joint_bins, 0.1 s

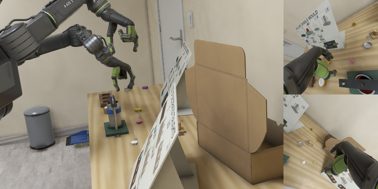R joints 108 18 -75 73 73 -91 38, 583 -58 351, -1 -11 -99, 97 22 -3, 39, tips 15 10 125, 15 83 125, 6 44 74, -10 41 66, -22 39 59. L joints 99 46 -97 112 59 -95 102, 508 229 152, 0 -1 -100, -79 -61 0, 42, tips 14 -19 125, 24 -76 126, 7 -75 125, -10 -40 66, -22 -40 59. Torso joints 390. Base. Camera 829 -1318 525, -15 95 -25, 99 13 -10

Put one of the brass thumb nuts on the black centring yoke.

128 128 128 128 128 128 128 104 128 128 128 128 128 128 128 128 128 128 128 128 128 128 128 126 130 127 124 126 128 131 110 128 128 128 128 128 128 128 128 128 128 128 128 128 128 128 128 128 128 128
